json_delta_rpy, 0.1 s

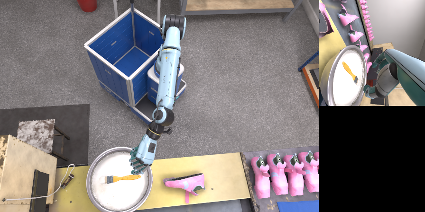R 592 -721 198, -38 -58 -71, 71 -68 17, 43, tips 16 14 145, 17 99 146, 7 52 88, -12 47 78, -25 47 69. Camera 748 -811 1225, -22 34 -91, 77 64 5

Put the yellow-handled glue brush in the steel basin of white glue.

{"arm": {"position": {"x": -0.4, "y": 0.2, "z": 0.0}, "grip": 0.39, "thumb": {"thumb_x": -2.1, "thumb_y": -2.3, "thumb_z": 0.8}}}
